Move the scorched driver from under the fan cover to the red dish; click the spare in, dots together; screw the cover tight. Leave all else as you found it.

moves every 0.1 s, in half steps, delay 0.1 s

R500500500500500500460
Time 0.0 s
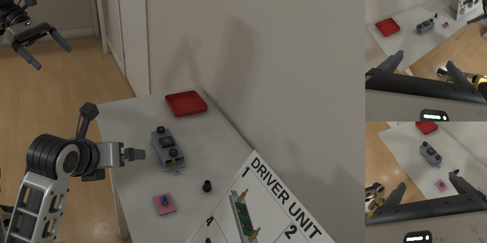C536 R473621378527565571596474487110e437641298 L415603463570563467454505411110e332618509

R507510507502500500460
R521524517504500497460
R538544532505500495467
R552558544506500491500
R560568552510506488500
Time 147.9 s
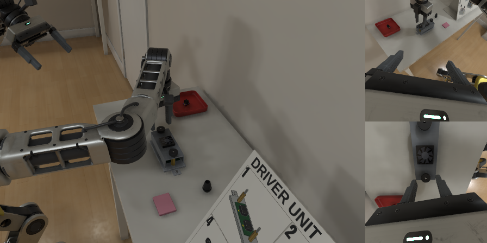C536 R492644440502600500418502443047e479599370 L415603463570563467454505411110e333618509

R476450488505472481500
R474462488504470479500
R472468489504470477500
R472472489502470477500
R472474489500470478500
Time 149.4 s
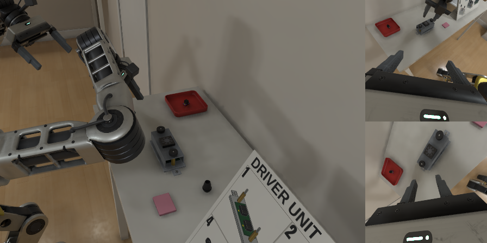C536 R477624434539591515469529409047e479590359 L415603463570563467454505411110e333619509

hold
hold
hold
hold
hold
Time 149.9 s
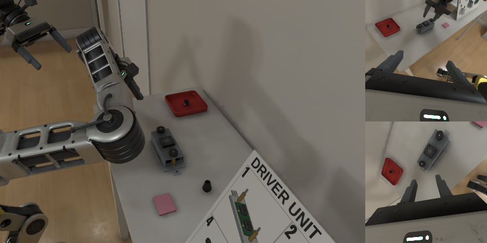C536 R477624434539591515469529409047e479590359 L415603463570563467454505411110e333618509

done
